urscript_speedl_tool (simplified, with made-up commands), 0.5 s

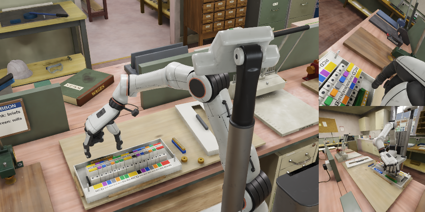R -254 898 1096, -1 100 -2, -92 -2 -38, 74, tips 22 -1 177, 22 126 178, 9 62 98, -14 58 87, -31 57 79. Base. Camera 1009, -1 53 85, 100 3 0

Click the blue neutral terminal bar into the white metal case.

speedl(in_tool([0.004, -0.239, -0.047, 0.02, -0.02, 1.05]), a=5)
rq_move(100)
set_thumb([0.000, 0.002, 0.000])
set_index([-0.001, 0.007, 0.000])
set_middle([0.000, -0.001, 0.007])
set_ring([0.000, 0.001, 0.008])
set_little([0.000, 0.000, 0.007])
set_base([0.000, 0.000, 0.000])
